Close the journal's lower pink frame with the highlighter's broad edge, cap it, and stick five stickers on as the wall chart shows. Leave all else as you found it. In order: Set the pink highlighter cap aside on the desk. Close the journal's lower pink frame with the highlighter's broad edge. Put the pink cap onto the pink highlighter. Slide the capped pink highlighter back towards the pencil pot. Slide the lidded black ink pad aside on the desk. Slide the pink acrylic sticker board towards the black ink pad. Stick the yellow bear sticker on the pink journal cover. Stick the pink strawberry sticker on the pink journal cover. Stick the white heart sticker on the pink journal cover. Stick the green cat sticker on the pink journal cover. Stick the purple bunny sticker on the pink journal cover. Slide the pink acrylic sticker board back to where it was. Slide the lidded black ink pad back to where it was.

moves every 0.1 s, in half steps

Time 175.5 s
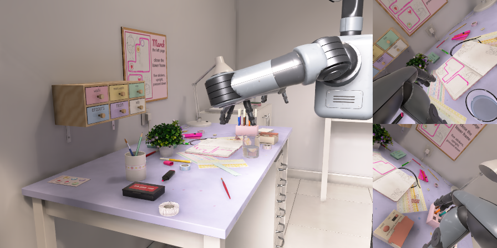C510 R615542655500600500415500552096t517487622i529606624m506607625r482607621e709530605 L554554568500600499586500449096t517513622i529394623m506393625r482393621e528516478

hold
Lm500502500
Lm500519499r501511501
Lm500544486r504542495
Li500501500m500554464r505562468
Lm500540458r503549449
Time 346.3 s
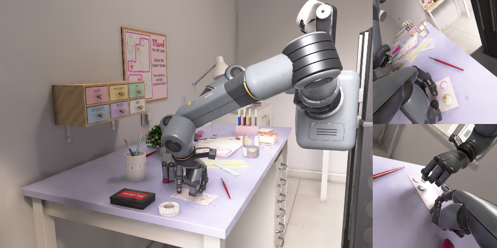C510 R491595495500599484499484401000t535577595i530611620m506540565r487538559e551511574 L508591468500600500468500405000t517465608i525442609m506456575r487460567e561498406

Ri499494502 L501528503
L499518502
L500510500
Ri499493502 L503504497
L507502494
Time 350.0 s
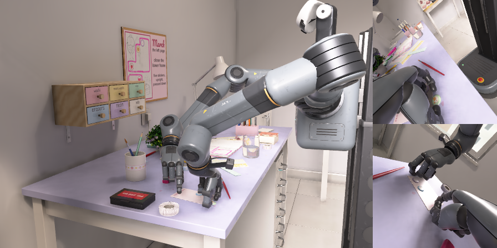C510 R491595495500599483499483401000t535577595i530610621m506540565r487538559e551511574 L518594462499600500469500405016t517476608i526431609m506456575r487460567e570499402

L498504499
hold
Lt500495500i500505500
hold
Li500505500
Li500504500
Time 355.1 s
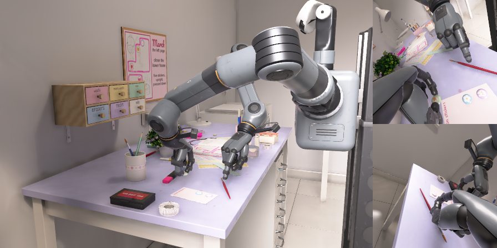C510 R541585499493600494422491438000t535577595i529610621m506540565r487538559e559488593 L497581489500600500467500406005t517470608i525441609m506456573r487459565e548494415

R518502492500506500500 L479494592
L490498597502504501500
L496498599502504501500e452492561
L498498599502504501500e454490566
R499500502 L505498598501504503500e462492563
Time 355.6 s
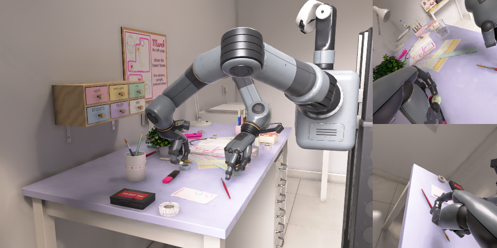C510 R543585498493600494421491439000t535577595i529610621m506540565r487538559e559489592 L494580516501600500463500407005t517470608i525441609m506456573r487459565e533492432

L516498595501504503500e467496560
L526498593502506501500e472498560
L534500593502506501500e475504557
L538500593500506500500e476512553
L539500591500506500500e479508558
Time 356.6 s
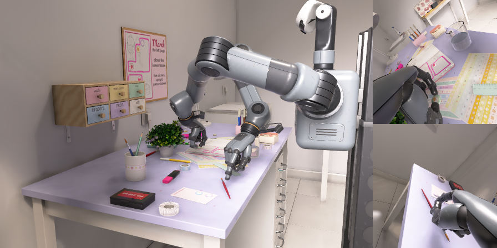C510 R543585498493600494421491439000t535577595i529610621m506540565r487538559e559489592 L513580567500600500452500412005t517470608i525441609m506456573r487459565e521493469

L559506573
L570508564502504501500
L579512557502506501500e514488561
L578514550500504500500
L571512543500504500500
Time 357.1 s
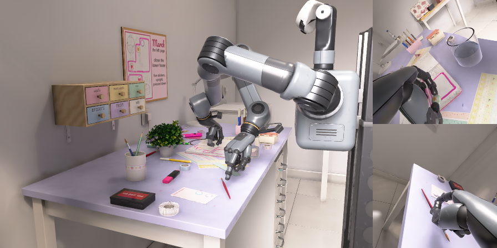C510 R543585498493600494421491439000t535577595i529610621m506540565r487538559e559489592 L532583583500600500449500414005t517470608i525441609m506456573r487459565e524491486

L554510533
L535506521
L516502510
L506500502
hold
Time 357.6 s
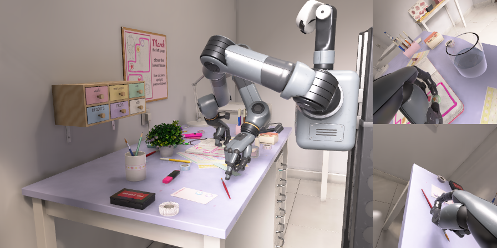C510 R543585498493600494421491439000t535577595i529610621m506540565r487538559e559489592 L539584587500600500448500415005t517470608i525441609m506456573r487459565e526490492

hold
hold
hold
hold
L502500501
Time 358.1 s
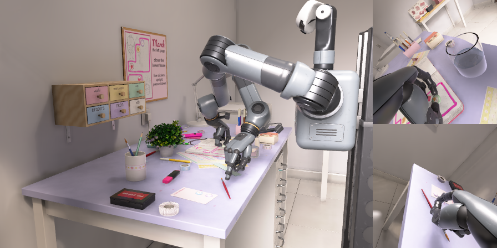C510 R543585498493600494421491439000t535577595i529610621m506540565r487538559e559489592 L539584587500600500448500415005t517470608i525441609m506456573r487459565e526490492

hold
hold
hold
L506510496500504500500
L511524493500506500500
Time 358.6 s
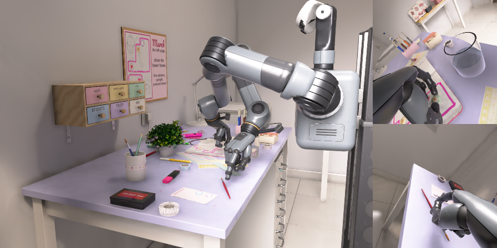C510 R543585498493600494421491439000t535577595i529610621m506540565r487538559e559489592 L540586587500600500446500416005t517470608i525441609m506456573r487459565e526491492

L513532494500506500500e500510513
L510534495500504500500e501510513
L507528498e499512508
L503516499
L500506500
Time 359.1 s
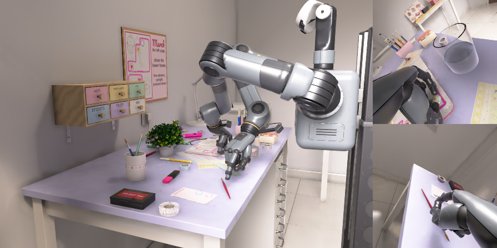C510 R543585498493600494421491439000t535577595i529610621m506540565r487538559e559489592 L542592586500600500444500417005t517470608i525441609m506456573r487459565e525494495

hold
hold
L498500499
L498498499
Lt501500500i500501500
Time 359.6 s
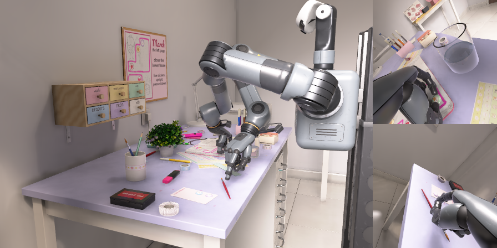C510 R543585498493600494421491439000t535577595i529610621m506540565r487538559e559489592 L542592586500600500444500417005t517470608i525441609m506456573r487459565e525494495

Lt500501500i500499500
Lt500502500i500498500
Li500497500
Lt499503500i500497500
Lt500505500i501496500
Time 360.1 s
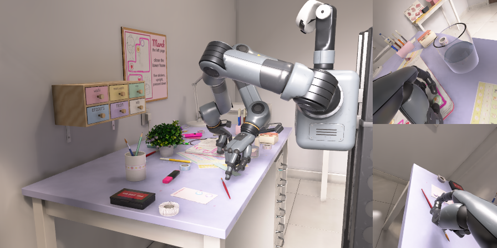C510 R543585498493600494421491439000t535577595i529610621m506540565r487538559e559489592 L542592586500600500444500417010t517473608i525437609m506456573r487459565e525494494

hold
hold
hold
hold
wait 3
L499500497t500498500m500500502r500501501
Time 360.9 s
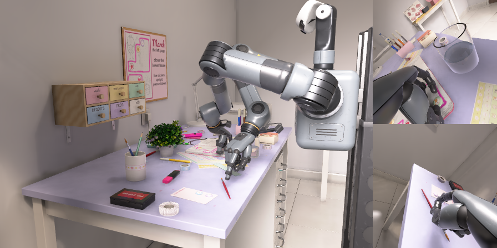C510 R543585498493600494421491439000t535577595i529610621m506540565r487538559e559489592 L541592586500600500444500417014t517476608i526435609m506456573r487459565e525494494

Li500502499
L499502497t501492498i500508497m500500499r500500499
L499500497t502486495i499513493m500500497r500500497
L499500497t502485494i499513493
Lt499500501i500496502m500500502r500500502
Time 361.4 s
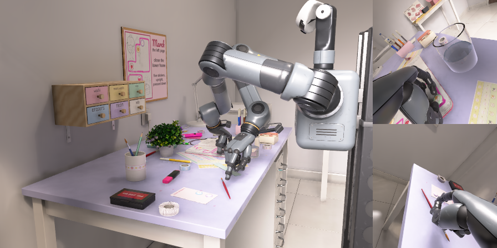C510 R543585498493600494421491439000t535577595i529610621m506540565r487538559e559489592 L541592585500600500444500417004t517469606i525441607m506456572r487460564e525494494

Lt500501501i500495502
Li500495502
Lt500502501i500498501
hold
Li500501500
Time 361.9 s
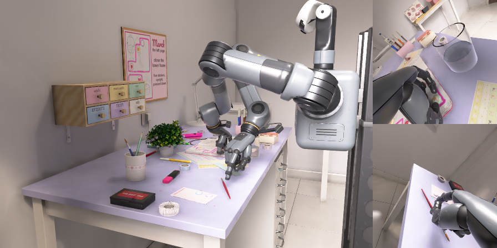C510 R543585498493600494421491439000t535577595i529610621m506540565r487538559e559489592 L541592585500600500444500417008t517471608i525436609m506456575r487460566e525494494

hold
hold
L500498500t500501500i500499500
L500496500t500503500i500497500
L500494500t500505500i500495500
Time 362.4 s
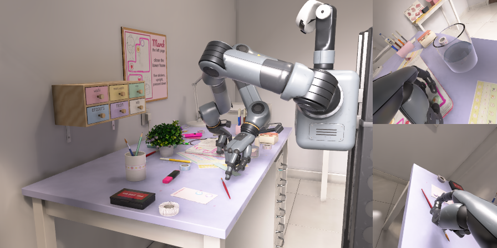C510 R543585498493600494421491439000t535577595i529610621m506540565r487538559e559489592 L541592585500600500444500417011t517473608i526435609m506456575r487460566e525494494

L500494500t500502500i500498500
L500494500t500503500i500496500
hold
L500498500i500498500
hold
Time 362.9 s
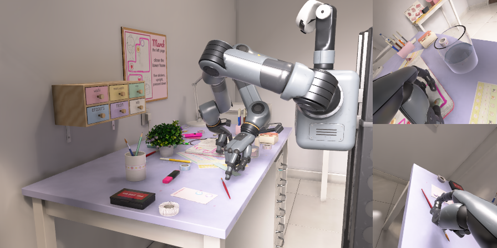C510 R543585498493600494421491439000t535577595i529610621m506540565r487538559e559489592 L541591585500600500444500417017t517477608i526430609m506456575r487460566e525493493

hold
hold
L499500502t500499500i500501500
L500500504t501495499i500505498m500500499r500500499
Lt500498500i500502500m500499500r500500501
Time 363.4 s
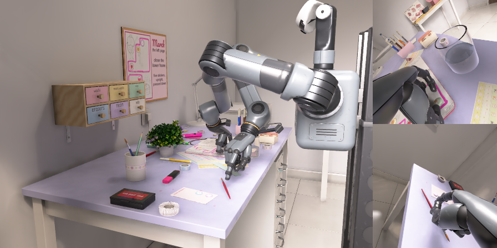C510 R543585498493600494421491439000t535577595i529610621m506540565r487538559e559489592 L541591586500600500444500417013t517474607i526433608m506456574r487460566e525494494

L501500503t500496500i499505500m500500501
Lm500500501
hold
Lr500500499
L500500500t501494497i499508496m500500498r500500498
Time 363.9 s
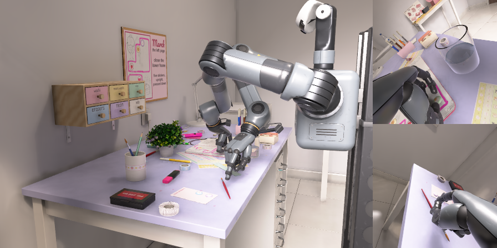C510 R543585498493600494421491439000t535577595i529610621m506540565r487538559e559489592 L541591586500600500444500417008t517471607i525437608m506456575r487460567e525494494

Lt500501500i500501500m500500499r500500499
Lt500499500i500502500
Lt499502501i500496502m500500501r500500501
L500500500t500500501
hold
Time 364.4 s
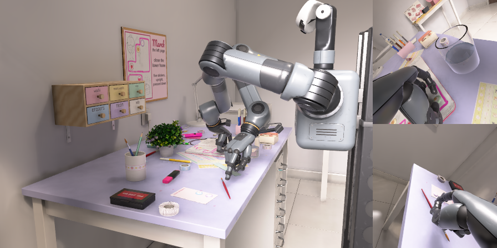C510 R543585498493600494421491439000t535577595i529610621m506540565r487538559e559489592 L541591586500600500444500417007t517470608i525438609m506456575r487460567e525494494

hold
hold
L500502500
hold
L498504499
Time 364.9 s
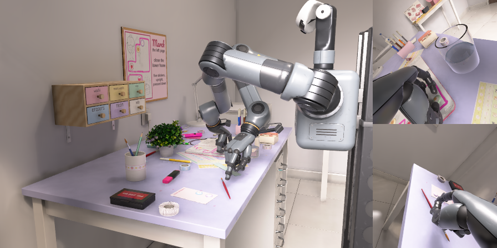C510 R543585498493600494421491439000t535577595i529610621m506540565r487538559e559489592 L541591586500600500444500417007t517470608i525438609m506456575r487460567e525494494

L497506497
L499506497
L498504499
L500502500
hold
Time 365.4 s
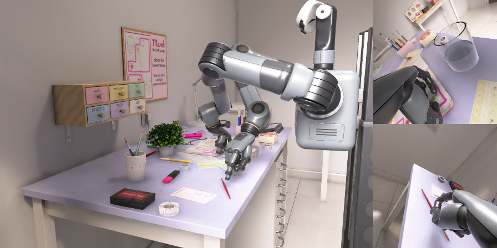C510 R543585498493600494421491439000t535577595i529610621m506540565r487538559e559489592 L541592586500600500444500417006t518470608i525438609m506456575r487460567e525495494

hold
L500494500
L500490500t500497500i500502500
L500492500t500497499
Lt501492497i500506497m500500498r500500498
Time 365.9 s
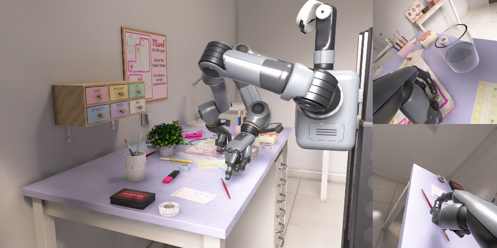C510 R543585498493600494421491439000t535577595i529610621m506540565r487538559e559489592 L541591586500600500444500417003t518467607i525439609m506456575r487460567e525494493

Lt500499500i500501500m500500499r500500499
Lt500495498i499505498m500500498r500500498
Lt499502502i500499502m500500501r500500501
Lt500499500i500502500m500500501r500500501
Lt499503501i500498501
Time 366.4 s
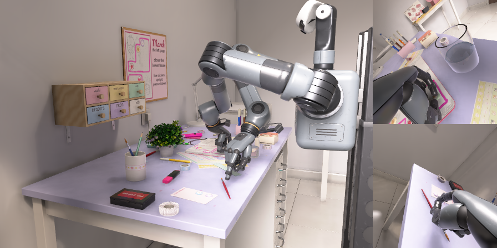C510 R543585498493600494421491439000t535577595i529610621m506540565r487538559e559489592 L541591586500600500444500417000t517464607i525443608m506456574r487460566e525494493

Lt500502501i500498501
Lt500502501
hold
L500502500
L500504500
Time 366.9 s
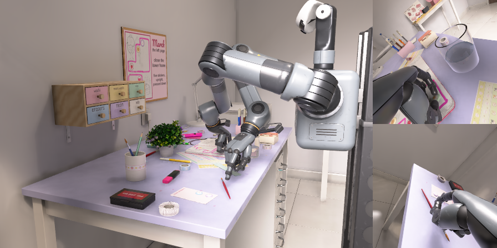C510 R543585498493600494421491439000t535577595i529610621m506540565r487538559e559489592 L541591586500600500444500417001t517466608i525441609m506456574r487460566e525494493

L500506500
L500506500
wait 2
L499504497t500502500i500498501
L497504497t500503500i500497501
L496504494t500504500i501495501
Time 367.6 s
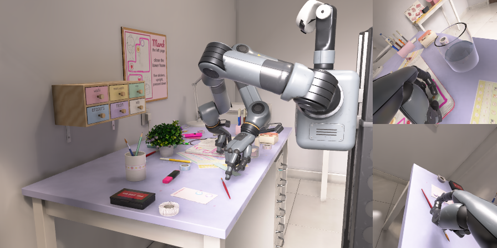C510 R543585498493600494421491439000t535577595i529610621m506540565r487538559e559489592 L540592586500600500444500417003t517467608i525440608m506456574r487460566e524495493

Lt500503500
L498504495t500503500i501494501
L498502495i501494501
L498502495t500503500i501493501
hold
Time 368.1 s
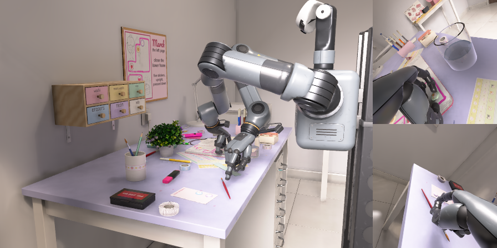C510 R543585498493600494421491439000t535577595i529610621m506540565r487538559e559489592 L540592584500600500444500417011t517472608i526433608m506456574r487460566e524495492

L499504497t500502500i500496502
L500502500499502502500
L500502500
Li500499501
Li500500501
hold
Li500501501
L500500500
